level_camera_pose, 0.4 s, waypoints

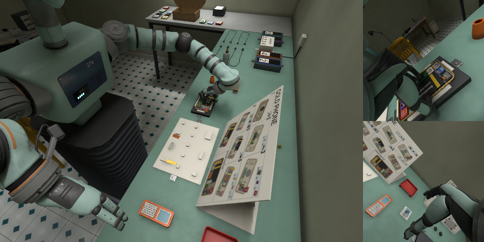R -164 361 100, 0 100 0, 93 0 -38, 81, tips 13 -10 103, 18 89 104, 3 90 105. L 128 611 707, 5 99 12, 93 0 -38, 29, tips 12 -11 91, 13 -67 92, 6 -38 54. Base. Camera 629, -2 74 68, 100 2 0
R459590275500600500593500462081t500500500i500500500m500500500 L532653427505599512593500462029t500500500i500500500m500500500 B500500500

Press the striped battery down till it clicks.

L532653427502600505593500462029t501500500i500499500m500501505
